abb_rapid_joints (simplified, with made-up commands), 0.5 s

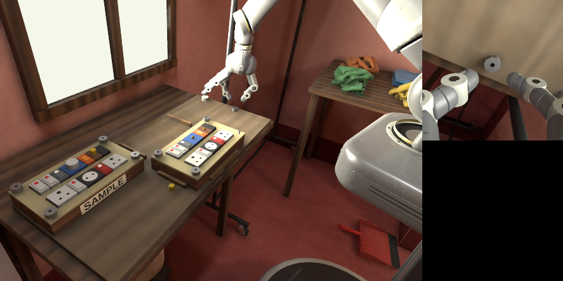R joints 1 49 -14 85 0 56 -75, 681 -111 86, 0 0 -100, 77 64 0, 33, tips 0 -29 176, 30 125 157, 0 27 178, -30 125 157. Torso joints 768. Camera 4 662 566, 59 -57 -57, -66 -75 7
MoveAbsJ [0.5,49.2,-14.3,84.7,-0.1,55.6,-74.7], v10, fine, tool0;
g_MoveTo 32.8;
Set_thumb [0.0,-29.1,175.8];
Set_index [30.3,124.5,156.9];
Set_middle [0.0,27.0,177.6];
Set_ring [-30.3,124.7,157.1];
Set_torso [768.3];

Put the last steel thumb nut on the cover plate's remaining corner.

MoveAbsJ [1.2,52.2,-13.4,84.7,1.4,52.0,-73.9], v80, fine, tool0;
g_MoveTo 32.7;
Set_thumb [0.0,-28.5,176.0];
Set_index [30.3,124.2,157.3];
Set_middle [0.0,27.1,177.5];
Set_ring [-30.3,123.8,157.4];
